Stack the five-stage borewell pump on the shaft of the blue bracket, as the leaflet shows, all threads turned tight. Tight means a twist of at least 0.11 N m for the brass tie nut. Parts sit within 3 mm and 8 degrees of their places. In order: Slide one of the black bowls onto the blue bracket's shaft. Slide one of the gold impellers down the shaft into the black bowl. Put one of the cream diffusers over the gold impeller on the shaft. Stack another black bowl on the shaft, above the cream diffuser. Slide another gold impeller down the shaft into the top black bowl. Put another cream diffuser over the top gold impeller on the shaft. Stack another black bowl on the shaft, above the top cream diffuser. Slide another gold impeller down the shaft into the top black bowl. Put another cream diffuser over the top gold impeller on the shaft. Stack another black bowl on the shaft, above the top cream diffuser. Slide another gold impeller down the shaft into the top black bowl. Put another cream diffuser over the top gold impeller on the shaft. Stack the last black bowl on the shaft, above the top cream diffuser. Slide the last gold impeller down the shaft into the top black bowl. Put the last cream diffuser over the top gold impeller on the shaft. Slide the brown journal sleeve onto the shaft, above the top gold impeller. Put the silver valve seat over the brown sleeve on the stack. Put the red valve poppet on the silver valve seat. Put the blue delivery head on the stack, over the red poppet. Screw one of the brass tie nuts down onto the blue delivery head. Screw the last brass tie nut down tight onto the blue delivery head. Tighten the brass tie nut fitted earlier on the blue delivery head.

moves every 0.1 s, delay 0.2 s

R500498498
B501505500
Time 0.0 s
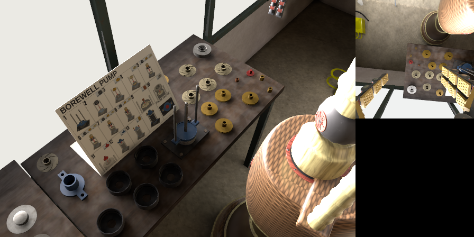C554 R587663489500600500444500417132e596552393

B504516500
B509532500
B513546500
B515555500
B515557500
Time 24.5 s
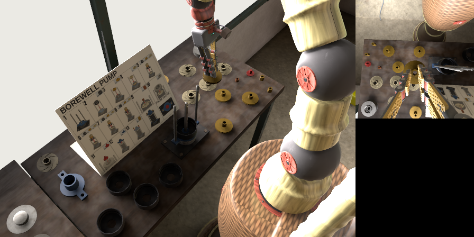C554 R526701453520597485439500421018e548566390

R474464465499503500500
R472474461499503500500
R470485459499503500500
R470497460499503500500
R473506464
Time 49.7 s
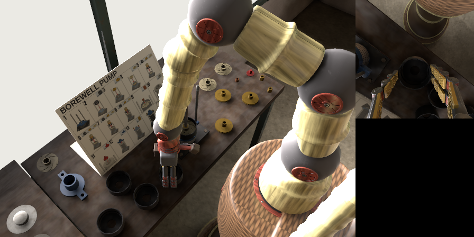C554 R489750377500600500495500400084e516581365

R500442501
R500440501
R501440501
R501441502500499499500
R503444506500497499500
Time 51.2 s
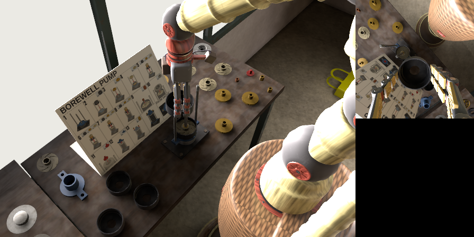C554 R498683403499600499513499401084e562551348

R511522530
R507527518501498500500
R504527509
R502522503
R502516500
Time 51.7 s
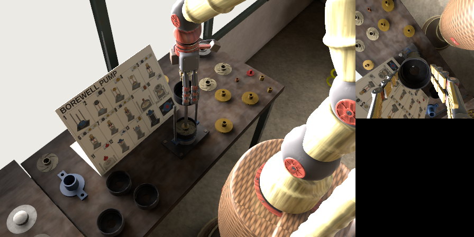C554 R503692419500600499519499402084e556554359

R501509500
hold
hold
hold
R501505500
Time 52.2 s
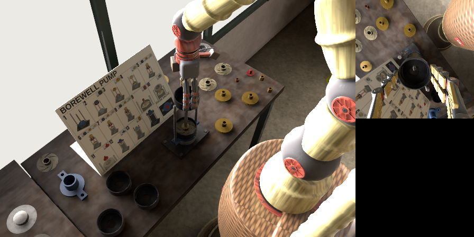C554 R503698419500600500519500402084e553556363

R500514500
R500528499
R500537499
R501543499
R502545499
R502544499501500501500
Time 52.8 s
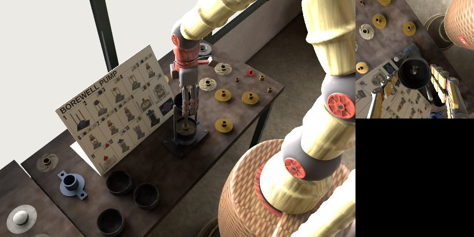C554 R502709420500600499519499402084e548560369

R501540499
R501531499
R501524499
R501516499
R501510499
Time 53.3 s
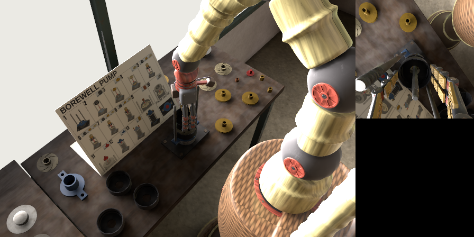C554 R503730420500600500519500402084e538570380

R501504500
hold
hold
R500499499
hold
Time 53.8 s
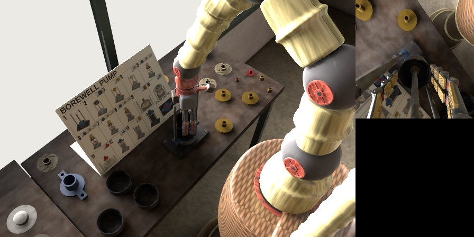C554 R503735420500600500519500402084e535573383

R501499499500500500510
hold
hold
hold
hold
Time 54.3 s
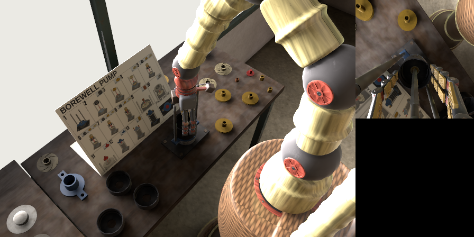C554 R503735420500600500519500402084e535573383

hold
hold
hold
R500495500
R500488500
R501476500
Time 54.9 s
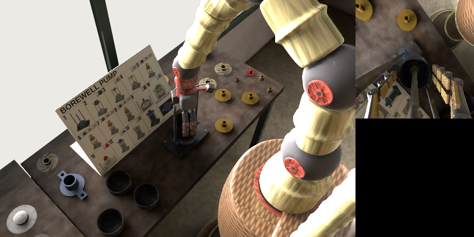C554 R503735419500600500519500402094e535573383

R501464499
R501453499
R501446499
R501443500
R501445500
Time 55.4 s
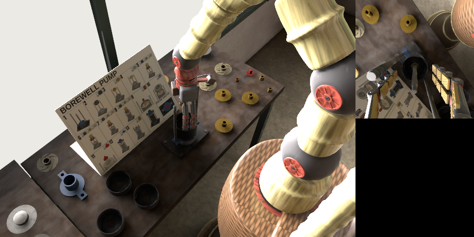C554 R503722419500600500519500402094e542566375

R503451501
R508459503
R517468505499501500500
R526478508499503500500
R534489510500505500500
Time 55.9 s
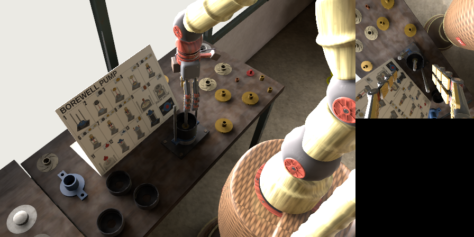C554 R504697420499600501520501402094e554556362

R539498512500506499500
R539507512500507499500
R535517511500507499500
R529529509500508499500
R523538506500508499500
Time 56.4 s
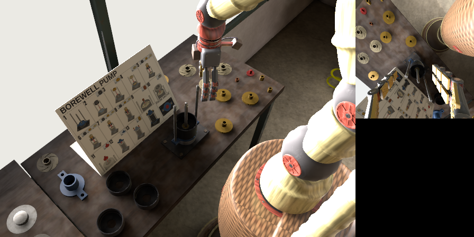C554 R520693425499600500511500401094e561554359

R519546505501509499500
R519552505501509499500
R520555505501510499500
R520555505501510500500
R519552504501509500500
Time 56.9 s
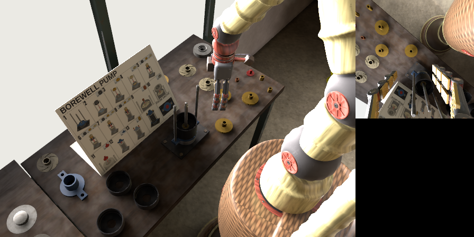C554 R530710429500600499498499400094e558560372

R517547504501508500500
R514539503501507500500
R510532502501506500500
R507524501501504500500
R503516500
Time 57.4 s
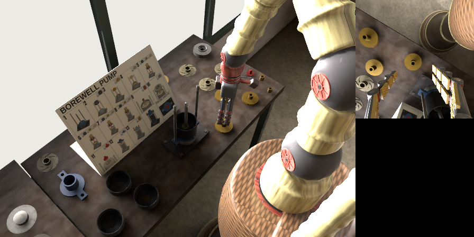C554 R540738432500600499482499402094e555573392

R501508499
hold
R501500499
hold
hold
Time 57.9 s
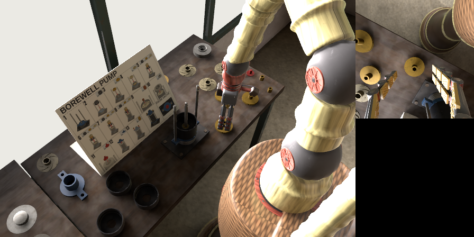C554 R542746433500600500478500402094e554579398

R500503499500500500460
R500509499500500500460
R500515499500500500460
R500517500
R500514499501501500460
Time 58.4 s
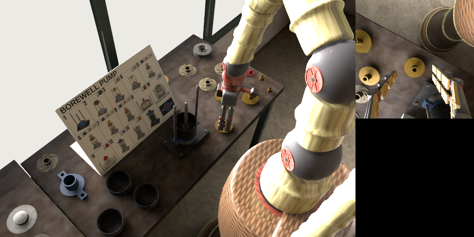C554 R542748433500600500478500402094e553580399

R501509498501501500460
R500503499501500500460
R500500499500500500466
hold
hold
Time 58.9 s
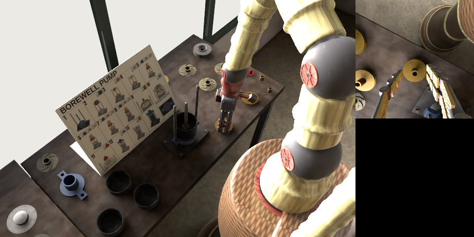C554 R542755433500600500477500403061e552585404

hold
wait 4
R500498498
hold
hold
hold
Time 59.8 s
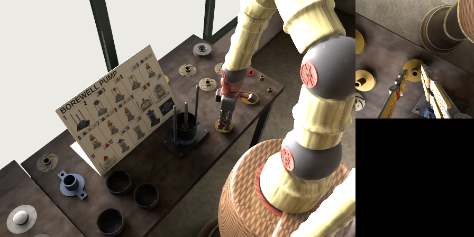C554 R542755433500600500477500403036e552585404

R501498499500500500464
hold
hold
R500499499
hold
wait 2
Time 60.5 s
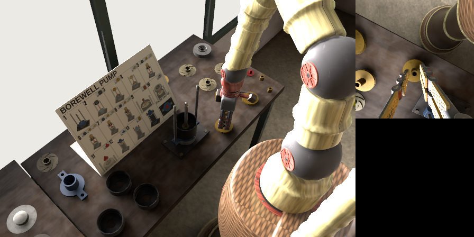C554 R542754433500600500477500403025e552585404

hold
hold
hold
R500495499
R500488499
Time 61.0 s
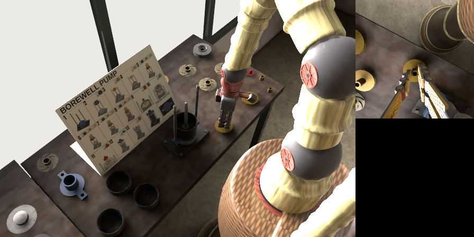C554 R542755433500600500477500403018e552585404

R500476499
R500465499
R501454498
R501446499
R500441500
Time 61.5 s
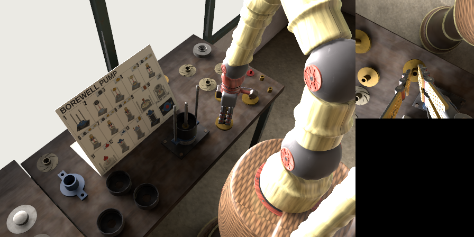C554 R542747433500600500477500403018e553579398

R500440499
R498440498
R496441498500503500500
R491443497500507500500
R487446495499511500500
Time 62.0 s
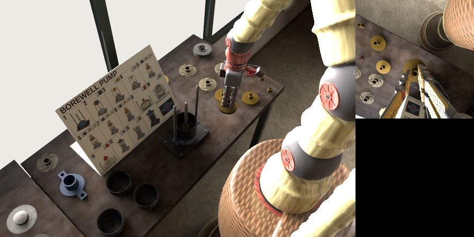C554 R542719432500600500477500403018e560562377

R482451493499513500500
R478457492499513500500
R472462491499513500500
R465465489499513500500
R461471487499514500500
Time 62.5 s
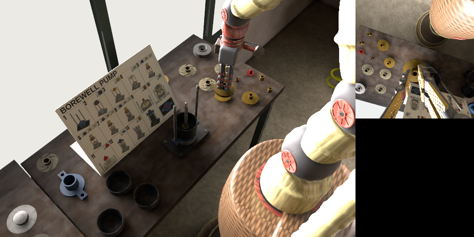C554 R534694430500600501461501408018e564553359

R460480486500513501500
R460491486500512501500
R460501487499512501500
R464511488499511501500
R472521491499508501500
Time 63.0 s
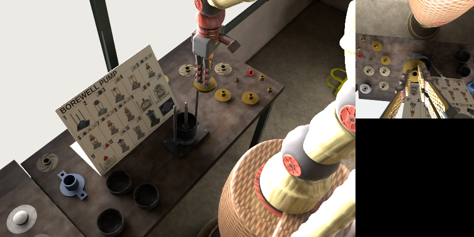C554 R516682423501600501442501419018e563552353

R482526494500505501500
R492527497
R498522498
R501516499
R501508500
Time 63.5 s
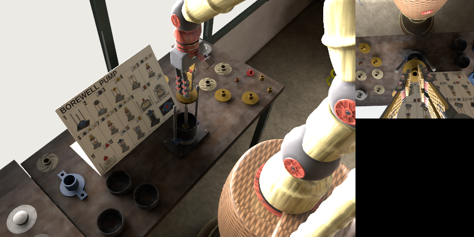C554 R503691420501600500432500427018e555554360

R501503500
R500499500
hold
hold
hold
hold
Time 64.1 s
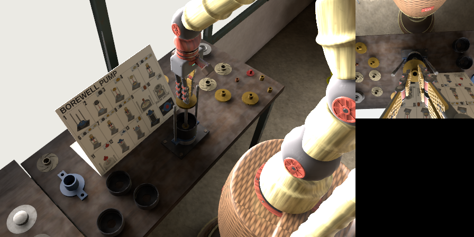C554 R503697419500600500432500427018e553556362

hold
R502498500
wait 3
R501504500
R500510500
R501516500
R500517500
